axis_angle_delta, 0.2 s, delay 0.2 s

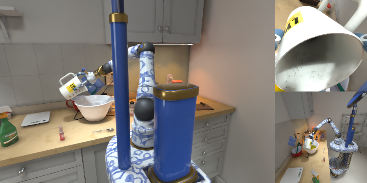R 588 276 278, 38 80 -46, 92 -33 20, 112, tips 0 -72 146, 51 30 147, -52 31 146. Base. Camera -542 294 497, 89 -38 -25, -39 -92 -1

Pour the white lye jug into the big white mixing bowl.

position: 0.0 0.2 1.6; rotation: -1.00 0.07 -0.02 18.2; gripper: 9.7; thumb: 0.0 3.2 0.0; index: -3.3 -2.0 -0.6; middle: 3.5 -2.0 -0.6
